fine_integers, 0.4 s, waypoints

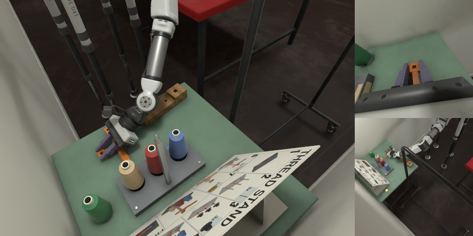R 704 -460 795, -16 -86 -48, -98 19 0, 26. Base. Camera 1135 -504 1379, -46 41 -79, 72 69 -7
70444,-45983,79456,13945,-16856,8226,2617,0,0,0

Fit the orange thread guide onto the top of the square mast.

70439,-45989,79569,14001,-16860,8165,55,-9,4,-1
